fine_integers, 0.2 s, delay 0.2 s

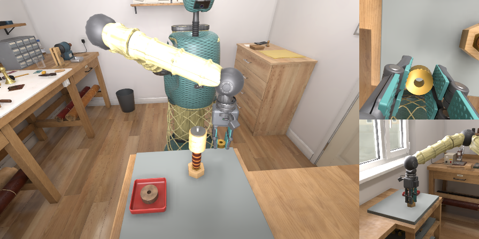R 740 -39 121, 2 1 -100, -24 -97 -2, 29. Camera 1195 -246 549, -82 9 -56, 13 99 -2
73955,-3927,12090,-31022,3816,-221,2928

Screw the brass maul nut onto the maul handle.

74496,-5058,20732,-31292,-785,-243,0
